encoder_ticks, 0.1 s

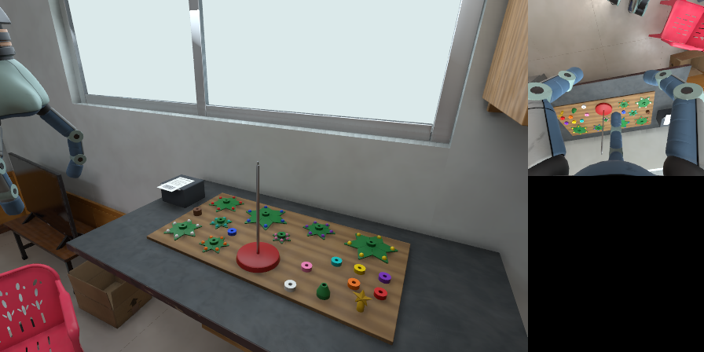R joints 18 -14 113 8 74 -99, 307 -71 340, 3 8 -100, 19 98 9, 89, tips 0 -58 147, 43 25 147, -43 25 147. Torso joints 278. Base. Camera 383 -526 482, 50 79 -36, 85 -53 0
2257,1888,3331,2138,2888,920,89,0,-58,147,43,25,147,-43,25,147,278,0,0,2048

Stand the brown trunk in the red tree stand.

2182,1877,3319,2156,2894,1031,71,0,-50,147,33,19,140,-33,19,140,278,0,0,2048
